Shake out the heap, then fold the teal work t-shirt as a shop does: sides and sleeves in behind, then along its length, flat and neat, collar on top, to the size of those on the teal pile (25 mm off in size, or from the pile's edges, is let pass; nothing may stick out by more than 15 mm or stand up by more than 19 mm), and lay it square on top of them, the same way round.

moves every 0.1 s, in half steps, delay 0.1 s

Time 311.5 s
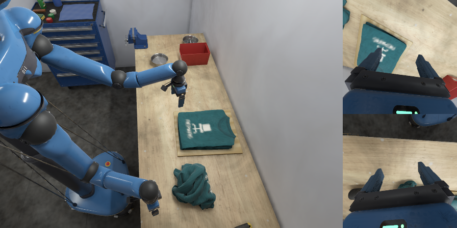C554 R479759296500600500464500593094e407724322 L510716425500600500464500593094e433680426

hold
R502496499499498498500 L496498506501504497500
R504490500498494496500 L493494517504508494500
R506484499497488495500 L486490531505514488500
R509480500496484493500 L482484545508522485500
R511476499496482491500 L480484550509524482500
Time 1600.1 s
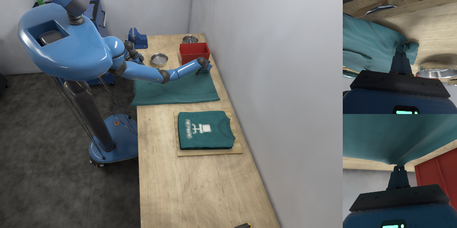C554 R583776565545571555422500563003e487736493 L449775553548587487526500597004e361772539

hold
hold
hold
R499500498500500500520 L497500499500500500524
hold
L500500500
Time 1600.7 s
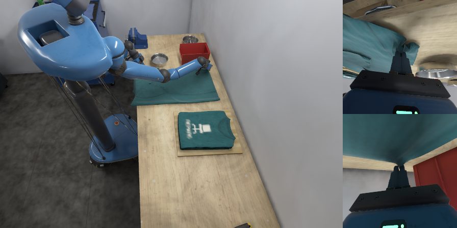C554 R583776566544570556421500561003e488735494 L449775554548587487526500597004e361772539

R500498500
hold
hold
hold
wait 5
R500492500 L500490500
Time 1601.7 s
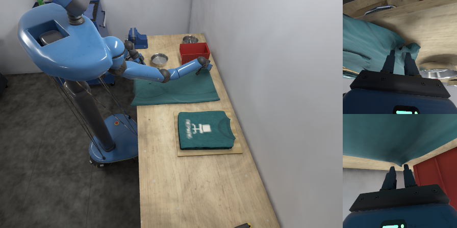C554 R583776566544570556421500561023e488735494 L450775554548587487526500597028e361772540

R499484498499500503500 L498478501499500498500
R499478498 L499468503498500496500
R496476497496500502503 L498464505498500496500
R495478498494500505500 L495466513499498494500
R494482501492500506505 L492470520498496492503
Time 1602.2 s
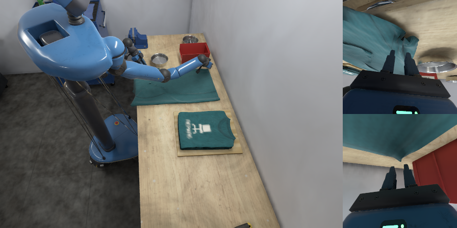C554 R583771566542573554421500562024e488734494 L449768555550585487525500597028e364771541

R493488504492500506500 L490478520499496494500
R493494504495500504500 L491486518500496496500
L495494512
R499500498498500501500
hold
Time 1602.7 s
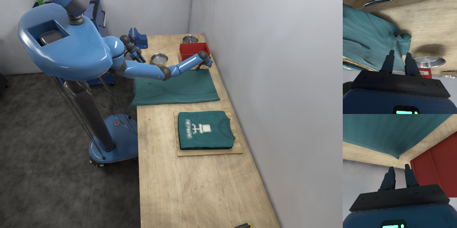C554 R581769566539576551421500562028e490731496 L447764559555583488522500597031e364771542

R500498500
hold
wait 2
R500502500502504499500 L502504504
R499504503503510496500 L502510508499502503500
R497508504505516496500 L502518513500504504500
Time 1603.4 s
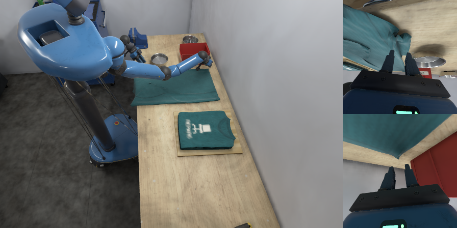C554 R582769566540577550422500563028e489731496 L447764559554583488522499597031e364771542

R499510503505522496500 L503524516501506506500
R499514503506524495500 L504528513502506508500
R499516503505522493500 L504530509502504508500
R503520501505516496500 L502532504501502506500
R502522499501508497500 L501532502503500505500
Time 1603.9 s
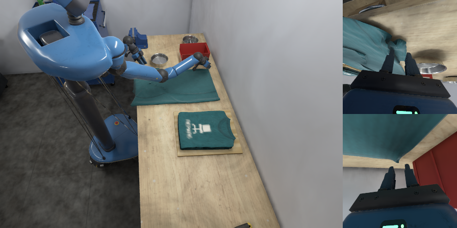C554 R581773567553572545435500576028e484737497 L448771563548586486527501596031e365771543

R500520500501504497500 L501528502502500504500
R500514500 L500522500501500502500
R500508500500502500500 L500512500501500502500
hold
hold
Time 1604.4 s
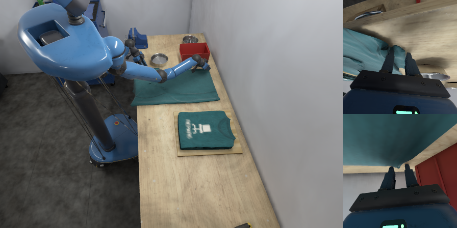C554 R582778567556571543439500579028e483738497 L449778563545588487527500596031e363771542

hold
R492498497
R484498494
R487498495
hold
